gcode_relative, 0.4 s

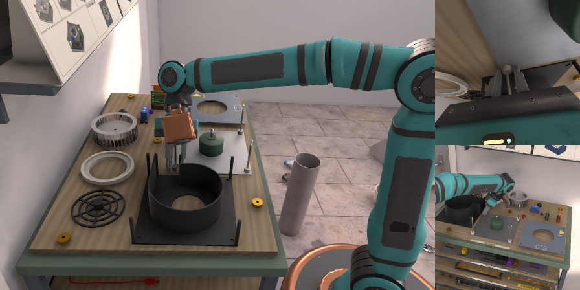R 659 -78 36, -5 47 -88, -99 -11 0, 26. Camera 528 585 560, 3 -83 -56, -99 -8 7

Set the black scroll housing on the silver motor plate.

G91 G1 X8.3 Y-24.4 Z48.3 A-0.5 B0.0 C0.0 S25.8
